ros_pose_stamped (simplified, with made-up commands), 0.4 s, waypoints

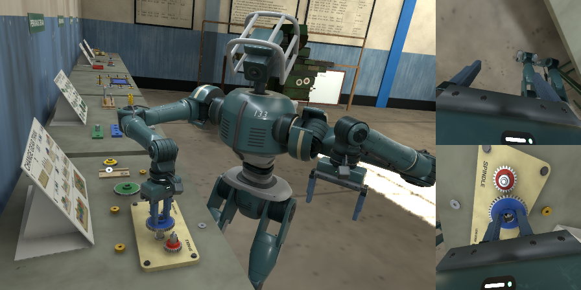R 477 -38 86, 0 1 -100, 100 -8 0, 33. L 273 373 208, -1 0 -100, 0 -100 0, 110. Base. Camera 1049 494 607, -79 -50 -34, -56 82 10
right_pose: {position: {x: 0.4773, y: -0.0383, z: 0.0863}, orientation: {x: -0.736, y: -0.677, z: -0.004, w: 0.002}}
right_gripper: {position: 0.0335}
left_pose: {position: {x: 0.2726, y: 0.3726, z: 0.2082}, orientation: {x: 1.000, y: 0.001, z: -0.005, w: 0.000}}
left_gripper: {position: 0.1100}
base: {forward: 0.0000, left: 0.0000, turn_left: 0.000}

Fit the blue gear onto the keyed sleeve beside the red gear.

right_pose: {position: {x: 0.4778, y: -0.0389, z: 0.0783}, orientation: {x: -0.737, y: -0.676, z: -0.004, w: 0.001}}
right_gripper: {position: 0.0212}
left_pose: {position: {x: 0.2724, y: 0.3724, z: 0.2081}, orientation: {x: 1.000, y: 0.001, z: 0.000, w: 0.001}}
base: {forward: -0.0001, left: 0.0002, turn_left: 0.000}
